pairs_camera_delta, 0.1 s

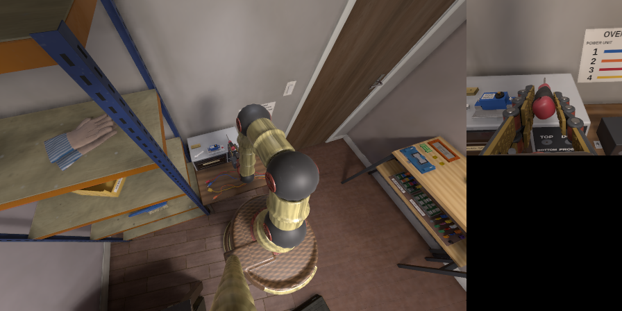R -5 -56 1065, -29 -61 74, 95 -28 14, 30. Base. Camera 1004, 0 -48 -87

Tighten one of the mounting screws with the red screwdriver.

position x=-12 y=-16 z=-36 rotation rx=-4.7 ry=+13.7 rz=-20.1 grip=-10 | base forward=+0 left=+0 turn_left=+0.0
